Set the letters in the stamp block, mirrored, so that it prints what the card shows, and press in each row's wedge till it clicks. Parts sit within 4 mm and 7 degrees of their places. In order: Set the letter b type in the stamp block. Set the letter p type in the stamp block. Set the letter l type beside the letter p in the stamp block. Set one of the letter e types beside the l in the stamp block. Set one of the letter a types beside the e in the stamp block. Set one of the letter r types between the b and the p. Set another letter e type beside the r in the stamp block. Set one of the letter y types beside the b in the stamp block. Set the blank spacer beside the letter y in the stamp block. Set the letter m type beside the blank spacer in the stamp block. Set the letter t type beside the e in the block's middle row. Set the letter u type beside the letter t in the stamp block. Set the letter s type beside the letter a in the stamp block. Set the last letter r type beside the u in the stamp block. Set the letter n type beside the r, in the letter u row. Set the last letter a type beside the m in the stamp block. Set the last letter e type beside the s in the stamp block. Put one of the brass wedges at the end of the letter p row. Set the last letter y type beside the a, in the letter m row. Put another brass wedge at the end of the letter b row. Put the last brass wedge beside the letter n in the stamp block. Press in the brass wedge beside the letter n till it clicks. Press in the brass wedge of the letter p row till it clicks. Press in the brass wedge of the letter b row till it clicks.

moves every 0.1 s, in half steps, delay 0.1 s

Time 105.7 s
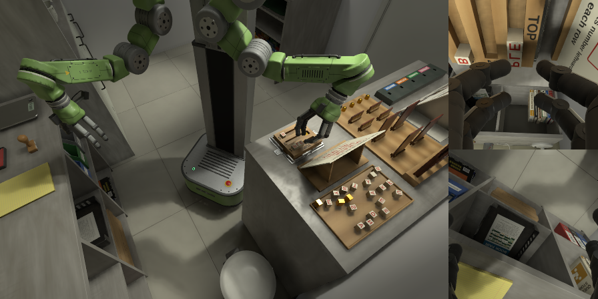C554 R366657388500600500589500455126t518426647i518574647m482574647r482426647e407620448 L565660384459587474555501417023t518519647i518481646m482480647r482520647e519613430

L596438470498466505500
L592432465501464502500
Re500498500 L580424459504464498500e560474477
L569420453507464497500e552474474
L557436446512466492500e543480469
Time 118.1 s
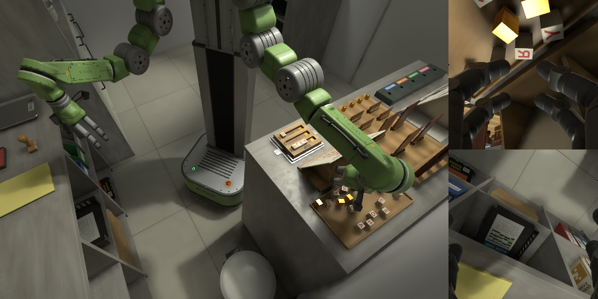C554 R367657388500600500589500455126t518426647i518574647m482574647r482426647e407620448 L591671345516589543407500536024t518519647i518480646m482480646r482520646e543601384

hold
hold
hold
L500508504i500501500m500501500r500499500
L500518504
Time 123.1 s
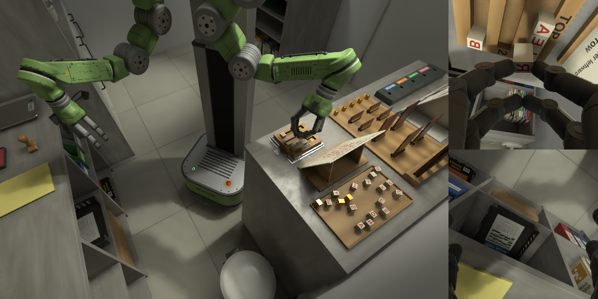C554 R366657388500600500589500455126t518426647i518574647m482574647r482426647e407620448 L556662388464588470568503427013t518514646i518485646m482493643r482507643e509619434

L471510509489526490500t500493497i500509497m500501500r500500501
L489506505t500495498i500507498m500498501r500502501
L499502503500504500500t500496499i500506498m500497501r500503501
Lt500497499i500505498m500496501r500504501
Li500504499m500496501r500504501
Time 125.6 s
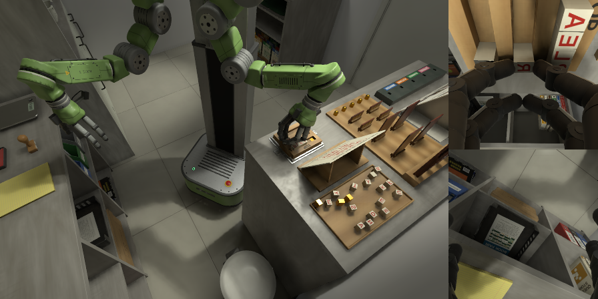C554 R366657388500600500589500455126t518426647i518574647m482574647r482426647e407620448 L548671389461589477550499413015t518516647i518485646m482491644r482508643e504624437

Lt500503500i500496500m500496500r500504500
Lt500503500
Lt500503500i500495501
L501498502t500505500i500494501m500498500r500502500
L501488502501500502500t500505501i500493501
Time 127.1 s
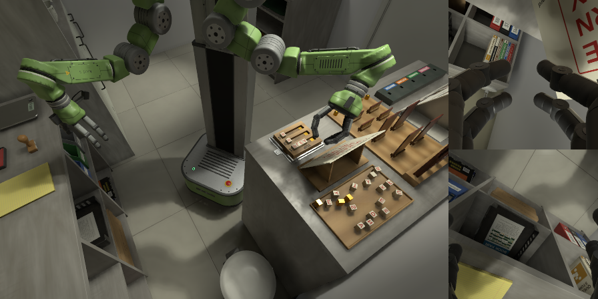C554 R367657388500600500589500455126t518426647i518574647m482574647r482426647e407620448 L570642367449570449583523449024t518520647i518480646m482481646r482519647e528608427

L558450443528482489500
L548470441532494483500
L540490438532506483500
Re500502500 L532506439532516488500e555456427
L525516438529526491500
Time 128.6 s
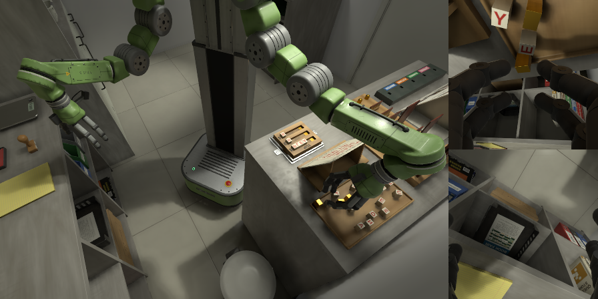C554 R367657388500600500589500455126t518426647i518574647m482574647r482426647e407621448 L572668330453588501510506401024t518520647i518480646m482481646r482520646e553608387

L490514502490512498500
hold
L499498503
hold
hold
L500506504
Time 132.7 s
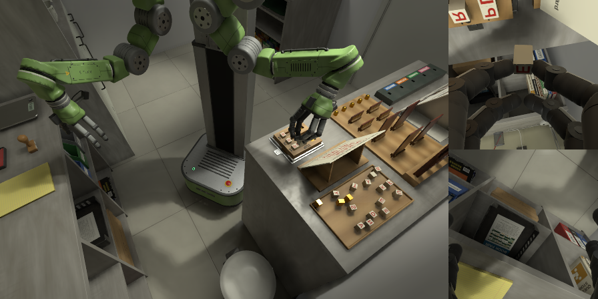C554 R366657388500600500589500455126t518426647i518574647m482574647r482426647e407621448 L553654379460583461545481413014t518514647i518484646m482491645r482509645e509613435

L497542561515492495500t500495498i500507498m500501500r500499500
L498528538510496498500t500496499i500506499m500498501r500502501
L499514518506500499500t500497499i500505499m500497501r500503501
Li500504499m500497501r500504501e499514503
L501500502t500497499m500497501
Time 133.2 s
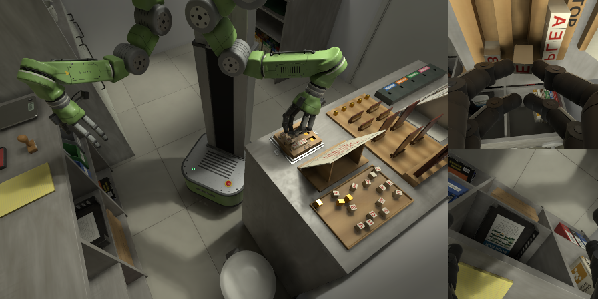C554 R366657388500600500589500455126t518426647i518574647m482574647r482426647e407621448 L552664392465588469550489414014t518514647i518484647m482491645r482509645e502616436

Lt500498499
L499502503i500503499m500498501r500502501
L501510502501500502500
L503520501t500497499i500504498r500500501
L503520501501500502500t500496499i500506498m500502499r500498499
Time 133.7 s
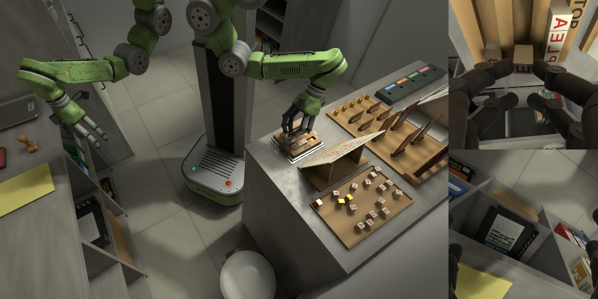C554 R366657388500600500589500455126t518426647i518574647m482574647r482426647e407621448 L552665393464588469550490414015t518515647i518484647m482488646r482512646e502617436

L503514501
L502508504i500505498
L498504505t500497499m500499500r500501500
L499504503505500502500i500504499
L501506497510500507500
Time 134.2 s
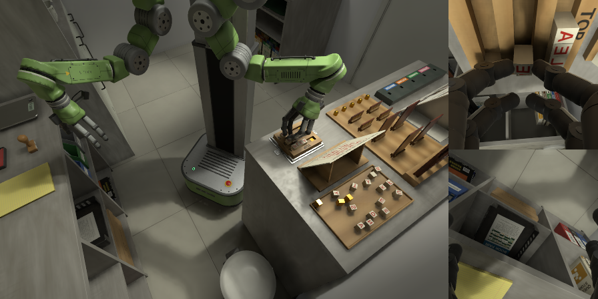C554 R367657388500600500589500455126t518426647i518574647m482574647r482426647e407621448 L553669393464588470550491414014t518515647i518484646m482489645r482511645e503619436

L501512493512500508500t500496499i500505499m500501500r500499500
L499514494511500506500i500506498m500502500r500498500
L498508496t500495498
Lm500501500r500499500
L501498502500500500500t500497499i500505498m500499500r500501500
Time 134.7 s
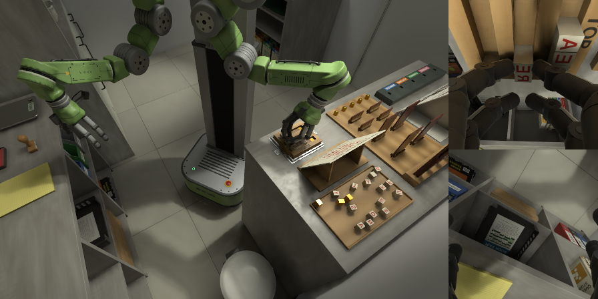C554 R367657388500600500589500455126t518426647i518574647m482574647r482426647e407621448 L552671391459589478550501413014t518515647i518484647m482489645r482510645e507618435

L501498502i500504498
Lm500498500r500502500
Lt500498499i500503499
Lt500499500i500501500m500501500r500499500
Lt500501500i500499500m500501500r500499500
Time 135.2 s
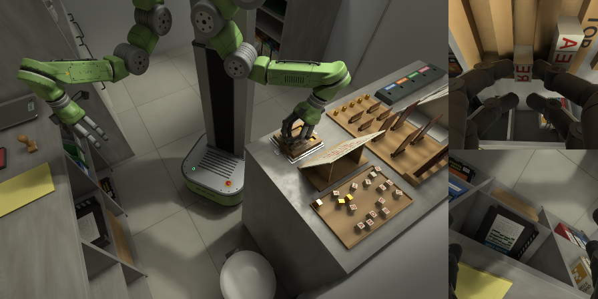C554 R367657388500600500589500455126t518426647i518574647m482574647r482426647e407621448 L552671391459589478550501413015t518515647i518484646m482488645r482511645e507618435

Lt500501500i500499500m500499500r500501500
Lt500502500i500498500m500498500r500502500
Lt500503500i500498500m500497500r500503500
Lt500505500i500497500m500496500r500504500
Li500499500
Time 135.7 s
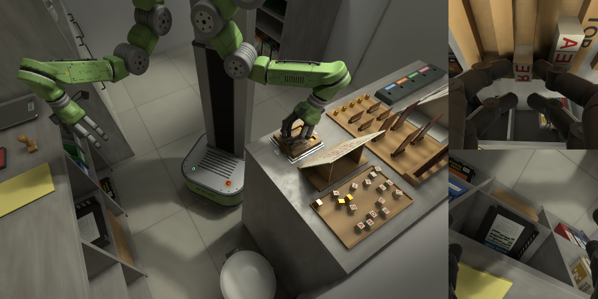C554 R366657388500600500589500455126t518426647i518574647m482574647r482426647e407621448 L552671391459589478550501413018t518516647i518482647m482487645r482512645e507618435

Lt500505500
Lt500504500
L501498502t500505501m500498501r500502501
L501486502m500497501r500503501
L503474501500498500500t500504501m500497501r500503501
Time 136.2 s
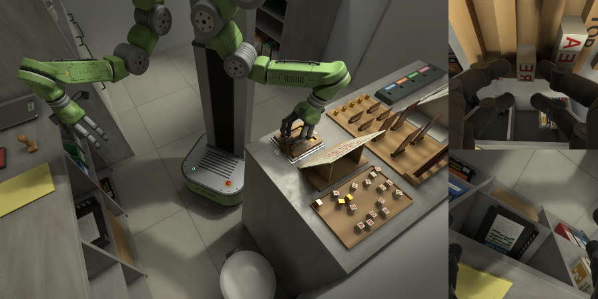C554 R366657388500600500589500455126t518426647i518574647m482574647r482426647e407621448 L552671391459589478550501413023t518520646i518480647m482484646r482516645e507618435

L511460500503492501500t500502500r500503501
L521454497505480502500t500498500
L542462496513462505500m500499500
L566478494522444510500t500497500m500499500r500501500
L584486491529434515500e569484473
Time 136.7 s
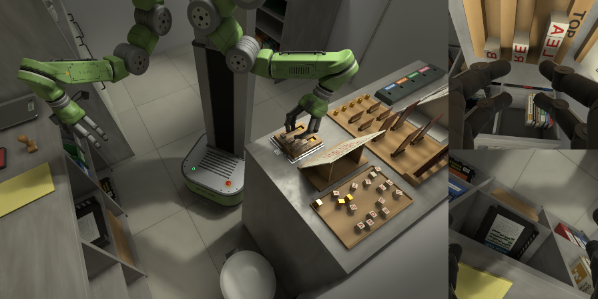C554 R366657388500600500589500455126t518426647i518574647m482574647r482426647e407621448 L557662391462589476563506423025t518522647i518480647m482481646r482519647e510611434

L590490490532428516500e579488471
L592486489534426513500e576486474
L590478490535424509500e570484475
L586466487533422500500e558484478
L583456484530422493500e546484481
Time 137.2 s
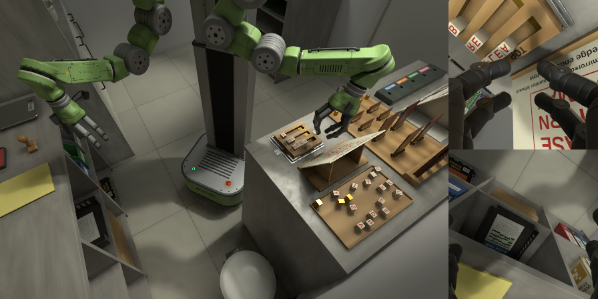C554 R367657388500600500589500455126t518426647i518574647m482574647r482426647e407620448 L581658388465591479593532484024t518520647i518480647m482480646r482520647e531607426

L575440481524424485500e529486482
Re500498500 L567426474521424478500e520494482
L558422463521426473500e518488472
L550426451523430474500
L545448436524434476500
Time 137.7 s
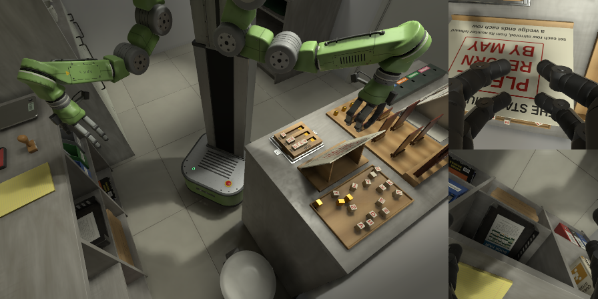C554 R367657388500600500589500455126t518426647i518574647m482574647r482426647e407620448 L602641381493599485582514556024t518520647i518480647m482480646r482520647e540603421

L543478426523438479500
L540506418520442482500
L535532418517448484500
L527558424511452482500
L519580430503456481500
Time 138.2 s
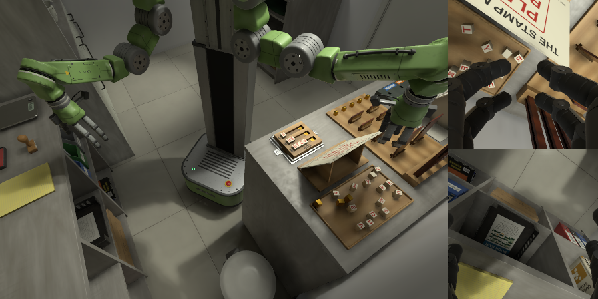C554 R367657388500600500589500455126t518426647i518574647m482574647r482426647e407620448 L614638361513599509538487591024t518520647i518480647m482480646r482520647e549596403

L508598446493464479500
L498606466483474477500
L490602487477486478500
L487586499473498479500
L488562508480502485500
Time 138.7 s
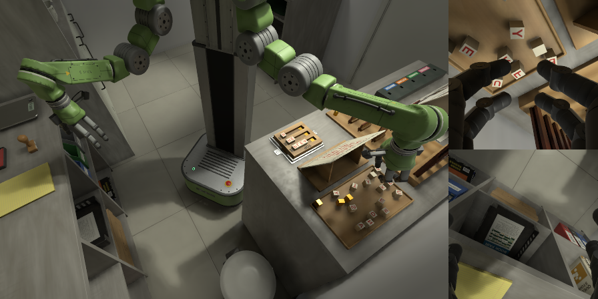C554 R367657388500600500589500455126t518426647i518574647m482574647r482426647e407620448 L617662347528596508507490599024t518520647i518480647m482480646r482520647e546608398

L491536509487504491500
L494518507
hold
hold
L499500503
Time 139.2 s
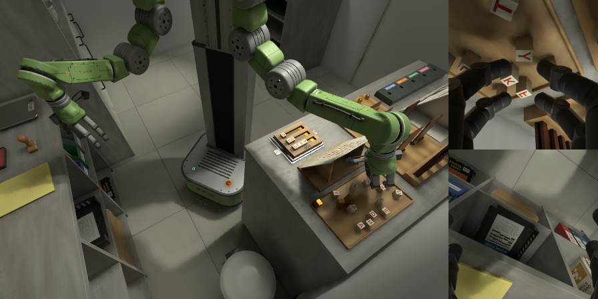C554 R367657388500600500589500455126t518426647i518574647m482574647r482426647e407620448 L615671347535593497508500600024t518520647i518480647m482480646r482520647e540616405

hold
hold
hold
L497498503
hold
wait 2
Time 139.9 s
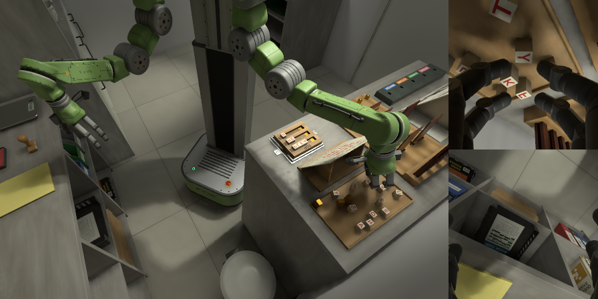C554 R367657388500600500589500455126t518426647i518574647m482574647r482426647e407620448 L615672347535594497508500600024t518520647i518480647m482480646r482520647e540616405

L502506504
L502516504499500498500
L500518504
L499516503
L499510503
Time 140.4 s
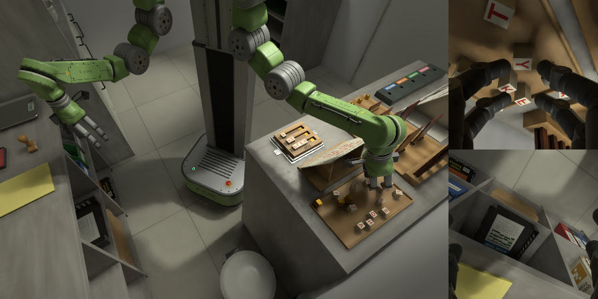C554 R367657388500600500589500455126t518426647i518574647m482574647r482426647e407620448 L615675348536593497508500600024t518520647i518480647m482480646r482520647e540617406

L499504503t500496500i500503500m500502500r500497500
Lt500494500i500505500m500505500r500495500
Li500505500r500495500
Lt500498499i500502499m500501499r500498499
Lt500492497i500511496m500509497r500490497
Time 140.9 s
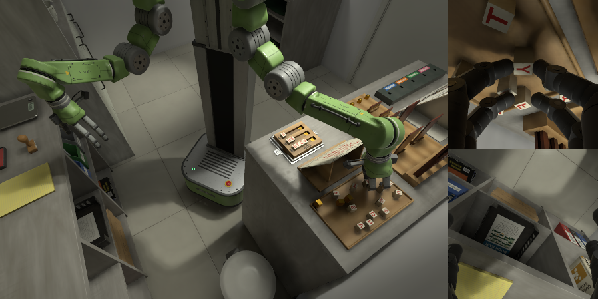C554 R367657388500600500589500455126t518426647i518574647m482574647r482426647e407620448 L615676348536593497508500600016t518515647i518484647m482484646r482516647e540618406

Lt500487494i500518492m500516493r500483493
L499496503t500484493i500522490m500520491r500480491
L499486503t500486494i500521491m500512494r500488494
L500470500501498502500t500489495i500517493m500506497r500494497
L503448497503496503500t500490496i500515494m500504498r500496498
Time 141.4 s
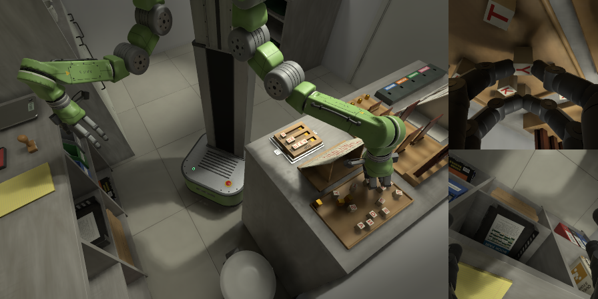C554 R367657388500600500589500455126t518426647i518574647m482574647r482426647e407620448 L615674348536593497508500600012t518514646i518485646m482494642r482505643e540617406

L505430491505494506500t500491497i500513495m500503499r500497499
L502412490508496512500t500492497m500502499r500498499
L497398493510504517500i500512495
L481394506508518518500t500493497i500510496m500501500r500499499
L467394524504534518500m500500501r500500499
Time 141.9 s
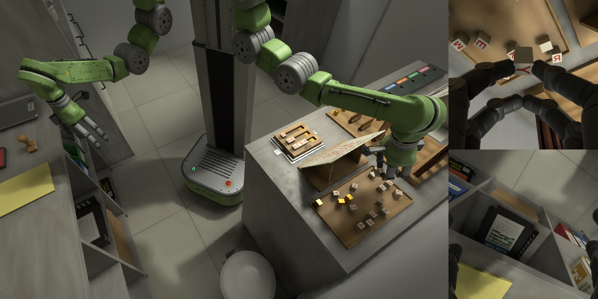C554 R367657388500600500589500455126t518426647i518574647m482574647r482426647e407620448 L615652345527596503508494599013t518514647i518485646m482493643r482506643e545607399

L452402539497552517500i500509497r500501500
L440414551491564515500i500510496m500501499r500499500
Re499498498 L431438560489572514500e463502559
L426464564487578510500
L425494567486582508500t500492497i500512496m500502499r500498499
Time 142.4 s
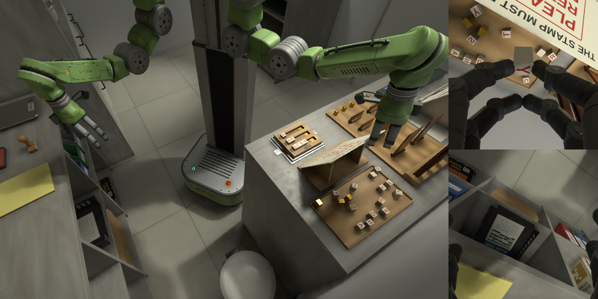C554 R367657388500600500589500455126t518426647i518574647m482574647r482426647e407620448 L599631357512598486560504580013t518514646i518485646m482493643r482507643e540600410

L425518567485582507500t500491496i500513495m500503499r500497498
L423538568485582505500m500504499r500496498
L422548566484580503500
L422556566483580501500t500491496i500514494m500504498
L423562568484580498500t500490496m500504498
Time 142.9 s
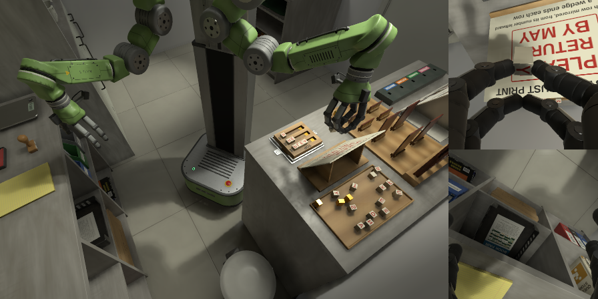C554 R367657388500600500589500455126t518426647i518574647m482574647r482426647e407620448 L578638374493595470598512516013t518514646i518485646m482493643r482506643e523608427

L427562566486580498500
L430562563487582495500i500515494m500505498r500495498
L431562562487582491500
L432560559487580486500
L441554553489572485500
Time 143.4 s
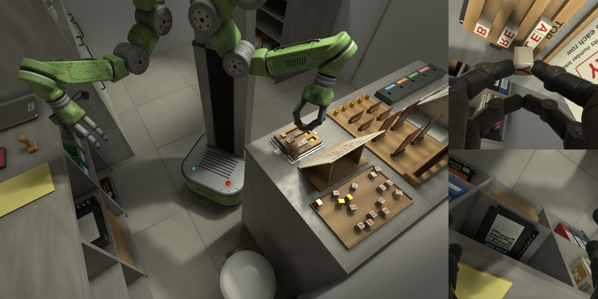C554 R367657388500600500589500455126t518426647i518574647m482574647r482426647e407620448 L558655391476592469582503443013t518514646i518485646m482494643r482506643e506616435

L449548547491562484500
L465534534492546488500e458510510
Re500498500 L480520520495528494500e474502505
L492510510498512496500
L500502504500504500500
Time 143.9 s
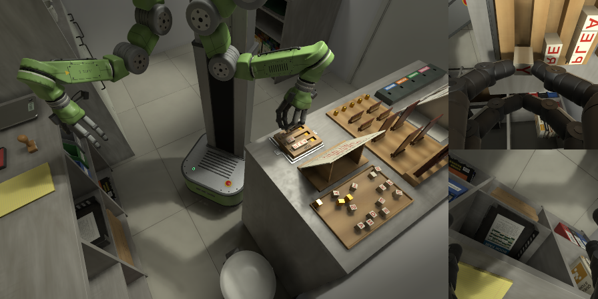C554 R366657388500600500589500455126t518426647i518574647m482574647r482426647e407620448 L548664400474593473550490414013t518514646i518485646m482494643r482506643e493621439

L501500502
hold
hold
L504510498
L505522498
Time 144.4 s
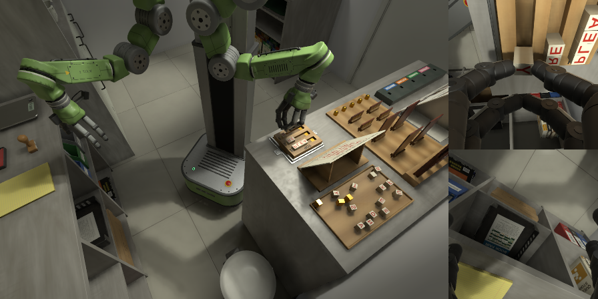C554 R366657388500600500589500455126t518426647i518574647m482574647r482426647e407620448 L548665400473593474550490414013t518514646i518485646m482494643r482506643e493622439

L504522500
L503514501
L499508503498500501500
L498506505
L501504502505500502500
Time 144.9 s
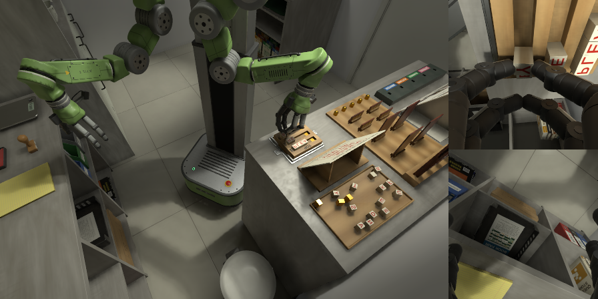C554 R367657388500600500589500455126t518426647i518574647m482574647r482426647e407620448 L548669400473592473550490414013t518514646i518485646m482494643r482506643e493625439

L503506497511500506500
L500512496512500508500
L498512495511500506500
L498508496
hold
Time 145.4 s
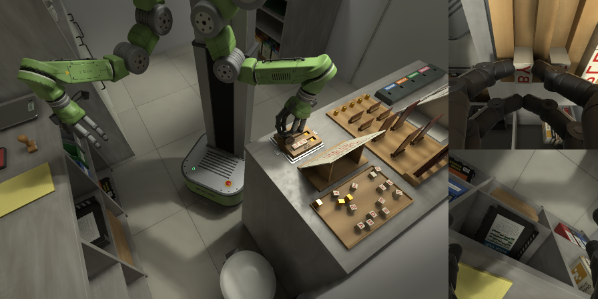C554 R367657388500600500589500455126t518426647i518574647m482574647r482426647e407620448 L548672398469593482550500413013t518514646i518485646m482494643r482506643e497624439

hold
hold
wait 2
L504500500501500502500
hold
L502500499
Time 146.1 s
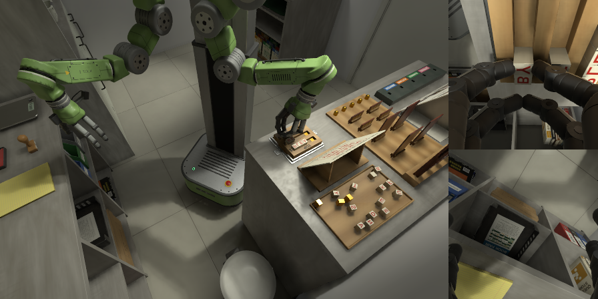C554 R366657388500600500589500455126t518426647i518574647m482574647r482426647e407620448 L548672398468593482550500413013t518514646i518485646m482494643r482506643e498624439

hold
hold
Lt500493497i500511496m500503499r500497499
Lt500498499i500504499m500501500r500499500
Lt500501500i500499500m500499500r500501500
Lt500501500i500499500m500499500r500501500
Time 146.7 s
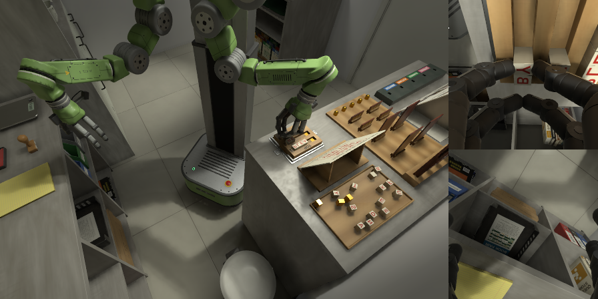C554 R366657388500600500589500455126t518426647i518574647m482574647r482426647e407620448 L548672398468593482550501413014t518514646i518485646m482493643r482506643e498624439

Lt500502500i500498500m500498500r500502500
Lt500503500i500498500m500497500r500503500
hold
hold
L501498502t500504501m500498500r500502500
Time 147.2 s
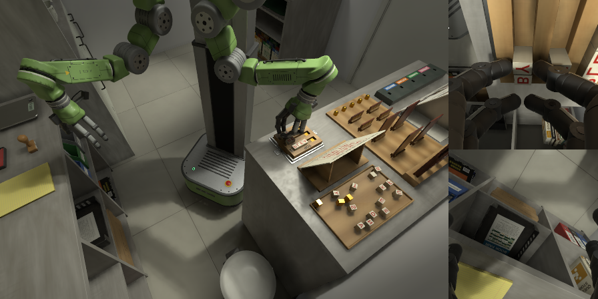C554 R366657388500600500589500455126t518426647i518574647m482574647r482426647e407620448 L548672398468593482550501413018t518516646i518482647m482490643r482509643e498624439

L501486502t500505501m500499500r500501500
L504472500498498501500
L515464493502492505500t500504500
L530464484507484510500t500501500m500496502r500504502
L556474468515464513500t500499500i500499500m500494502r500506502e569454473
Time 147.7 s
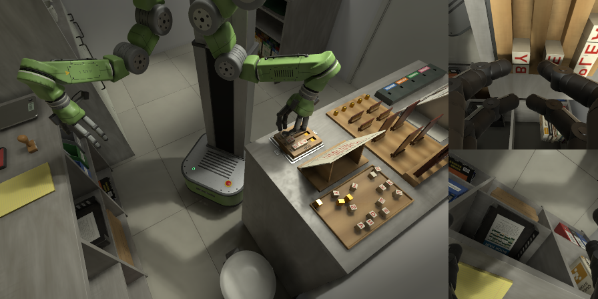C554 R366657388500600500589500455126t518426647i518574647m482574647r482426647e407620448 L549667397467593482552502415024t518521646i518481647m482489643r482511643e500620438

Re498506496 L581488457524444515500m500493502r500507502
L596490455531432515500m500495502r500506502
L597484458533424514500
L596462465529420507500m500498501
L592442471524418500500e566472472
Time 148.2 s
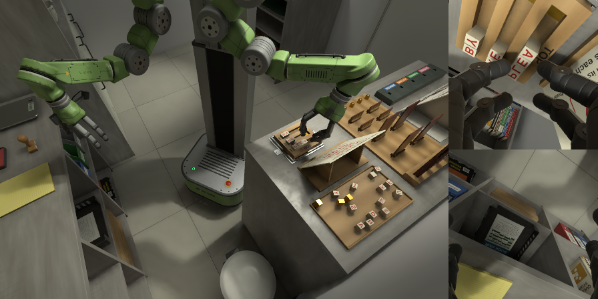C554 R367657388500600500589500455126t518426647i518574647m482574647r482426647e407621448 L570662387462591485585527455024t518520646i518480647m482481646r482519646e524609428

L585424475522418495500e554478478
L579416475522422490500e545476478
L576416468523424483500e540474471
L574422460527424477500e538472463
L571444448530428473500
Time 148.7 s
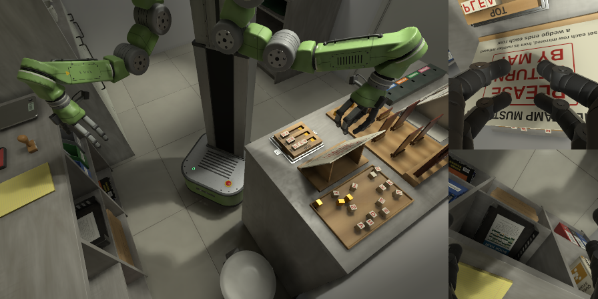C554 R367657388500600500589500455126t518426647i518574647m482574647r482426647e407621448 L594642378481597484592523531024t518520646i518480647m482481646r482519646e539601421

L570468437529430472500
L570502431527430472500
L567532430524432471500
L559560436518432472500
L551582448511428471500
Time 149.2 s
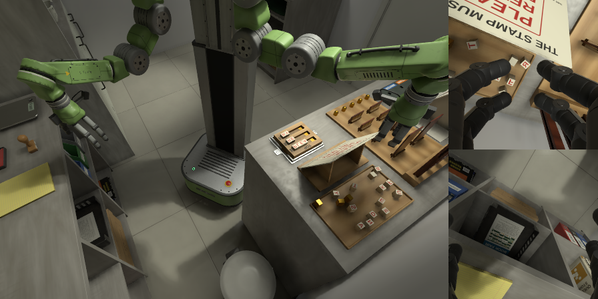C554 R367657388500600500589500455126t518426647i518574647m482574647r482426647e407621448 L614638361508599508554489584024t518520646i518480647m482480646r482519646e551597403

L540598467501426469500
L528604483489428466500
L511598504478434466500
L497584523473442468500
L492560526479458477500
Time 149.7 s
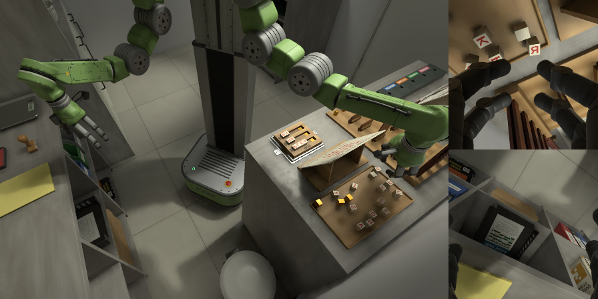C554 R367657388500600500589500455126t518426647i518574647m482574647r482426647e407621448 L624662353525595518486485598024t518520646i518480647m482480646r482519646e553606396

L493538519484476485500
L498518510492490493500
hold
hold
L499500503500500500500
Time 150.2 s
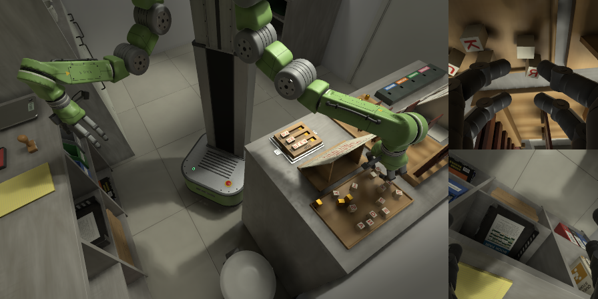C554 R367657388500600500589500455126t518426647i518574647m482574647r482426647e407621448 L623672356533593513464500593024t518520646i518480647m482480646r482519646e547613401

L497500503
L497510503
L498520505498498501500
L500520504
L501514502
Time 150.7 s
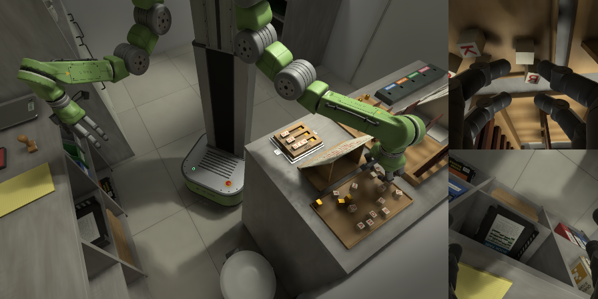C554 R367657388500600500589500455126t518426647i518574647m482574647r482426647e407621448 L623674357533593513463500593024t518520646i518480647m482480646r482519646e547614402

L499510503
Lt500498500i500503500m500503500r500498500
L499500503t500495500i500505500m500505500r500496500
Li500505500r500495500
Lt500499500i500502500m500501500r500499500
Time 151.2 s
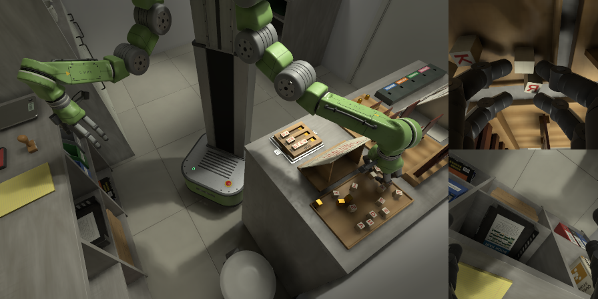C554 R367657388500600500589500455126t518426647i518574647m482574647r482426647e407621448 L623677357533594513463500593020t518518646i518482647m482483647r482518646e547615402

Lt500495498i500509497m500508497r500492497
Lt500488495i500518492m500517493r500484493
L499496503t500483492i500524488m500523489r500477489
L499486503m500517492r500483492
L499470503t500483493m500514493
